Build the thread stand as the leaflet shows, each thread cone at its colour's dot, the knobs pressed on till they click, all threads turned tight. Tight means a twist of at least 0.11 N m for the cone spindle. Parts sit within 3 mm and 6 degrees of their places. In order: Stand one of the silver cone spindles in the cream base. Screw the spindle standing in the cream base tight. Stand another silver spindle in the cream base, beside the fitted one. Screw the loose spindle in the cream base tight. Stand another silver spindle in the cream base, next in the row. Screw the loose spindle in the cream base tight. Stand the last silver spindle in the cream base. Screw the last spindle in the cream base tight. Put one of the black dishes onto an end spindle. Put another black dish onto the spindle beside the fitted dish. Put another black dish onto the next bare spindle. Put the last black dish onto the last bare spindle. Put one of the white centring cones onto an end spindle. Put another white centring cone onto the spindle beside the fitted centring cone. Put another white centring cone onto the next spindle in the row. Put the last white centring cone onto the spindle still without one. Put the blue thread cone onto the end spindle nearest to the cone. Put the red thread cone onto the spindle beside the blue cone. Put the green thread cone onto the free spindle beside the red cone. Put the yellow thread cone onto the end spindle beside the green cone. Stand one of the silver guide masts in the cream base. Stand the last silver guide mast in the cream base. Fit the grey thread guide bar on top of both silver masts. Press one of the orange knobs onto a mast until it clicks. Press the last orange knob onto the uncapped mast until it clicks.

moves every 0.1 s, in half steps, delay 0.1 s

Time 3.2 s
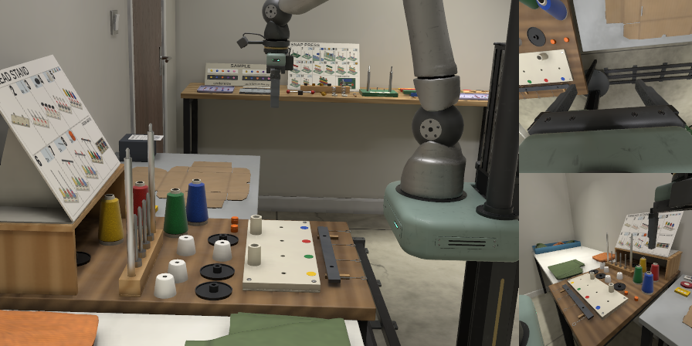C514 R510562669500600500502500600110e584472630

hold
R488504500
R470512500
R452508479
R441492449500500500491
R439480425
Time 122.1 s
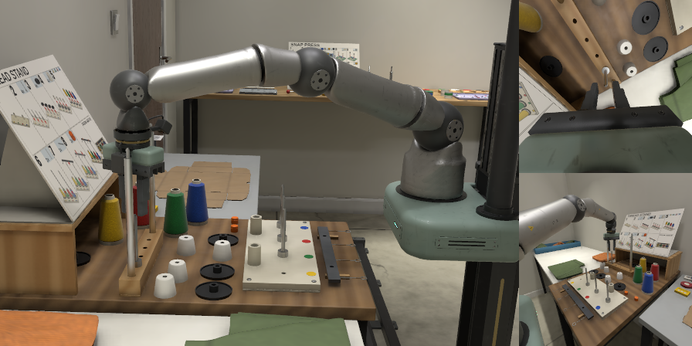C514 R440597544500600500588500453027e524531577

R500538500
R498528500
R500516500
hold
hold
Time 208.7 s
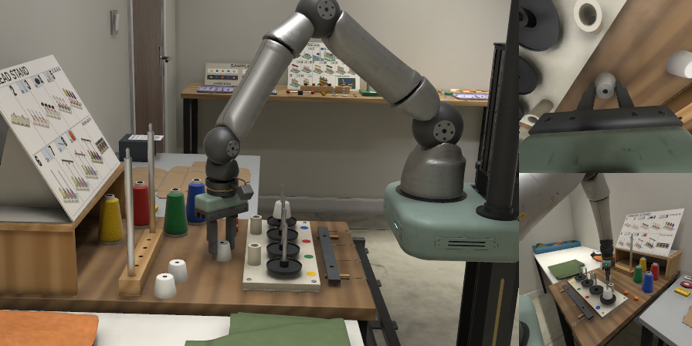C514 R481628576501600500425501434036e530504613

R514454506
R532432516
R548422525500502500500
R560418527
R564420529500502498500
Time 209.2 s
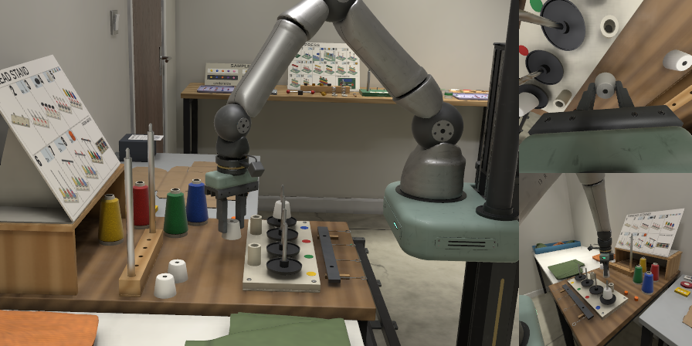C514 R487614579500600500425500434036e541493617

R566424531500504498500
R570428533
R573436535500502498500
R571452535500502498500
R550488525
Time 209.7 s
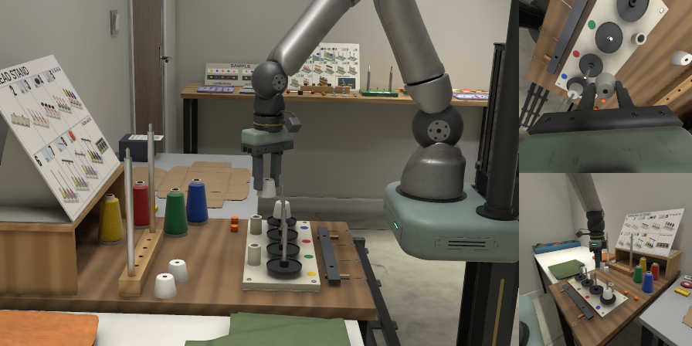C514 R506594588500600500423500436036e567477622

R526520512
R508522504
hold
hold
hold
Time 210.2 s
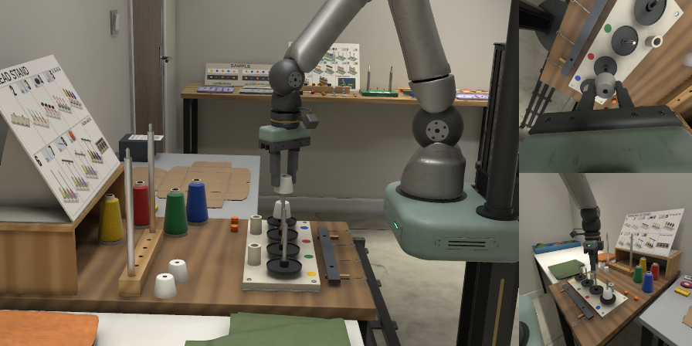C514 R514594592501600500423500436036e573474621

R500512500
R500522500
R500526500
R500528500
R500540500
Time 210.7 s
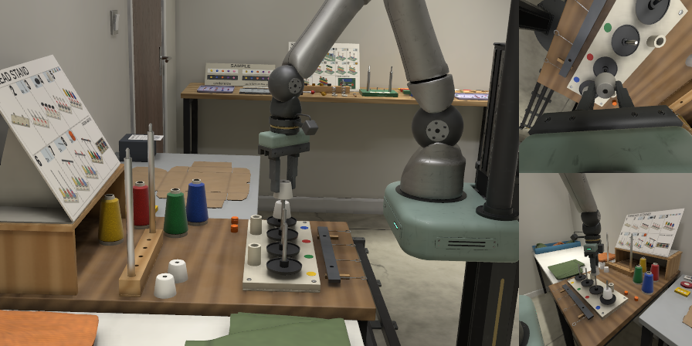C514 R514598592501600500423501436036e570476622

R498554500
R498560500
R500558500
R500542500
R500526500
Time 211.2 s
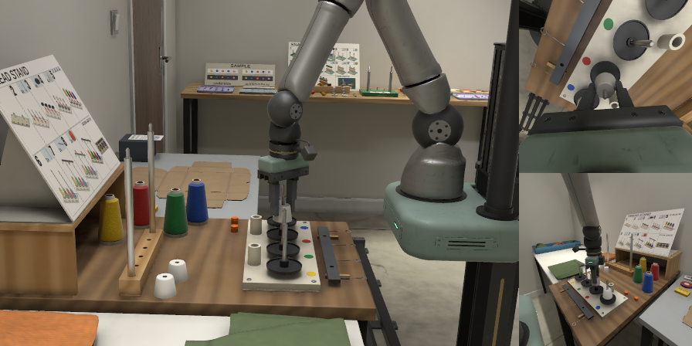C514 R514613592501600500423501436036e558481622

R500512500
hold
R500500500
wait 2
R500500500500500500514
hold
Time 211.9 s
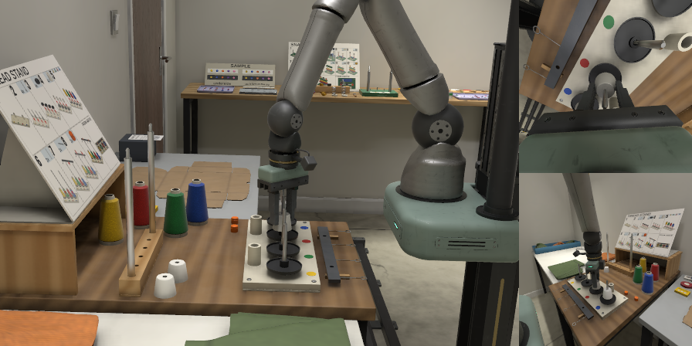C514 R514616592501600500423500436036e555483621

hold
hold
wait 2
R500476500
R498450500
R498426498
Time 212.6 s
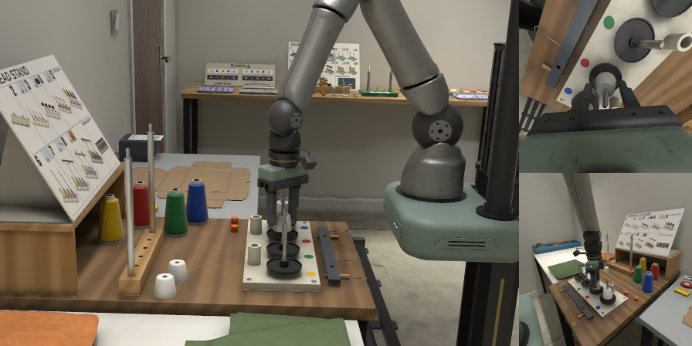C514 R513614592501600500423501436050e557482621

R492416494500502500500
R470424476
R443444455500502500500
R427474441500504498500
R421496435500504500504
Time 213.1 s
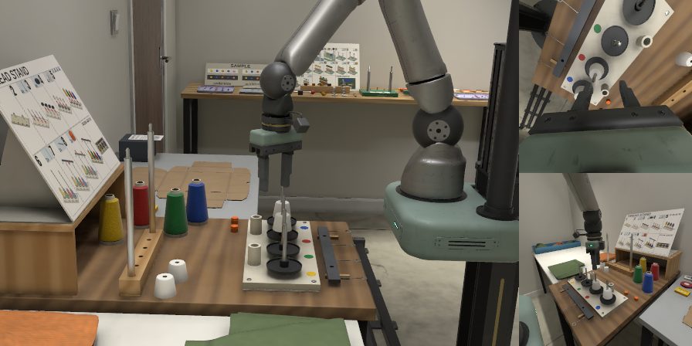C514 R506594586500600500422500437050e566477621

R417512435500504500500
R419520435500506500500
R421526437
R423530437500504502500
R423534439500506502500
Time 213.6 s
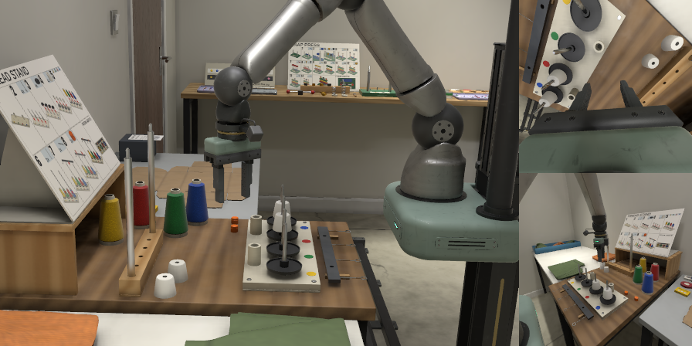C514 R484597568501600500419501441054e544490614

R423538439
R425542441500504502500
R433544445
R451540459
R468532476
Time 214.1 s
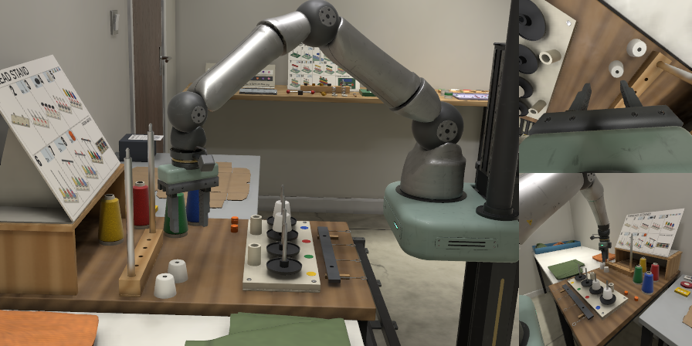C514 R464608552501600501417501444054e527510602

R486518488498502502500
hold
R500500500500500500500
hold
hold
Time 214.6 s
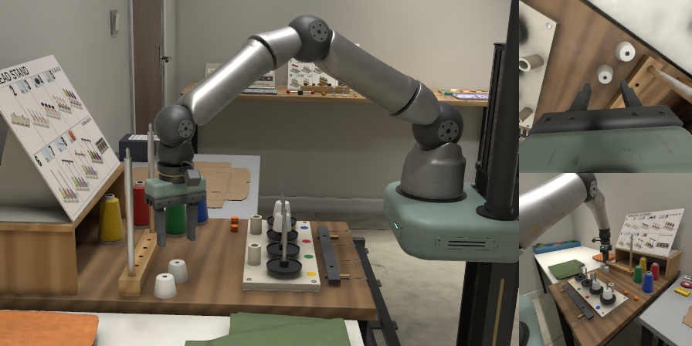C514 R460613548500600500416501445054e524516599

hold
R500520500
R498540500
R500550500
R500552500
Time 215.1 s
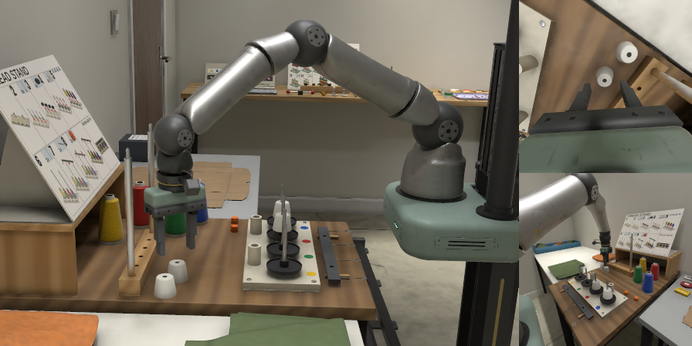C514 R459618548501600500417501445054e523518598

R500546500
R500538500
R500522500
hold
hold
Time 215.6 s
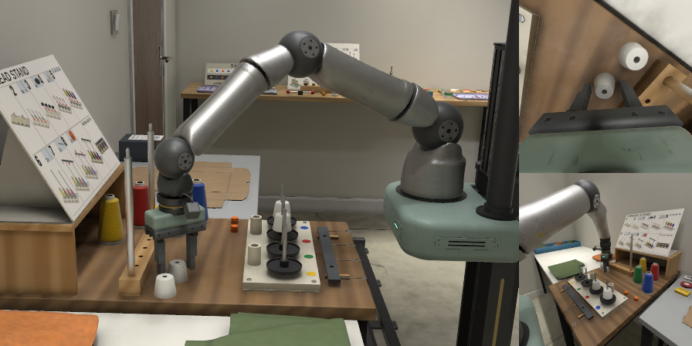C514 R459628548501600500417501445054e520524597

R500498502500500500475
hold
hold
hold
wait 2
R504480500500500500490
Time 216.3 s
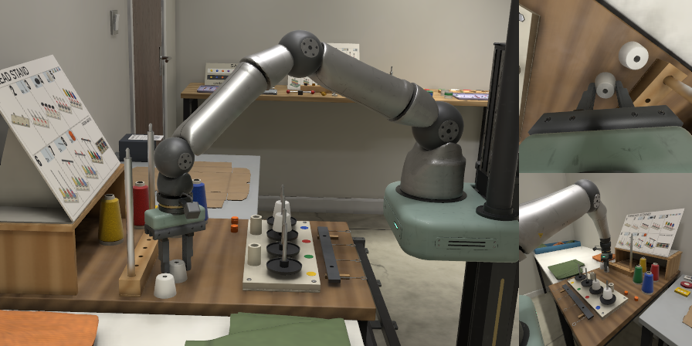C514 R459628548501600500417501445036e520524597

R510458502
R530442512500502500500
R550436521
R564436525500502500500
R570442527500504500500
